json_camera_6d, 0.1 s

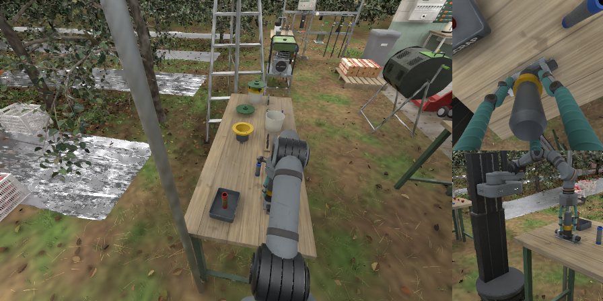R 224 199 956, 0 75 66, -1 -66 75, 67. Base. Camera 848, 0 -76 -65
{"arm": {"position": [0.224, 0.199, 0.956], "rotation": [-1.000, 0.005, -0.013, -0.013, -0.660, 0.751], "gripper": 0.067}, "base": [0.000, 0.000, 0.000]}

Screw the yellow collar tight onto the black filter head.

{"arm": {"position": [0.224, 0.199, 0.956], "rotation": [-0.864, 0.331, -0.379, -0.504, -0.570, 0.650], "gripper": 0.067}, "base": [0.000, 0.000, 0.000]}
